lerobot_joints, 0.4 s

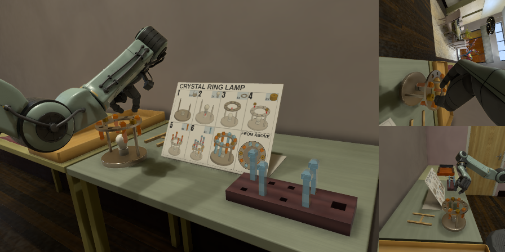R joints -12 42 77 54 -109 -117, 660 303 204, 37 46 -81, -77 64 1, 13, tips 19 34 148, 20 79 150, 8 52 89, -13 49 80. Torso joints 630. Base. Camera 297 -530 397, 56 77 -29, 79 -61 -9
{"j1.pos": -12.4, "j2.pos": 41.8, "j3.pos": 77.4, "j4.pos": 54.1, "j5.pos": -108.6, "j6.pos": -116.8, "grip.pos": 11, "thumb_x.pos": 19.4, "thumb_y.pos": 33.9, "thumb_z.pos": 148.2, "index_x.pos": 20.5, "index_y.pos": 78.9, "index_z.pos": 149.6, "middle_x.pos": 7.8, "middle_y.pos": 52.2, "middle_z.pos": 88.9, "ring_x.pos": -13.5, "ring_y.pos": 48.6, "ring_z.pos": 79.7, "t1.pos": 630.2, "forward.pos": 0.0, "left.pos": 0.0, "turn_left.pos": 0.0}

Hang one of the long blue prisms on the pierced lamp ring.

{"j1.pos": -4.2, "j2.pos": 42.6, "j3.pos": 74.7, "j4.pos": 53.4, "j5.pos": -108.9, "j6.pos": -118.8, "grip.pos": 11, "thumb_x.pos": 19.2, "thumb_y.pos": 33.7, "thumb_z.pos": 148.2, "index_x.pos": 20.4, "index_y.pos": 78.2, "index_z.pos": 149.5, "middle_x.pos": 7.8, "middle_y.pos": 52.4, "middle_z.pos": 89.3, "ring_x.pos": -13.5, "ring_y.pos": 48.6, "ring_z.pos": 79.9, "t1.pos": 630.2, "forward.pos": -0.1, "left.pos": 0.0, "turn_left.pos": 0.0}
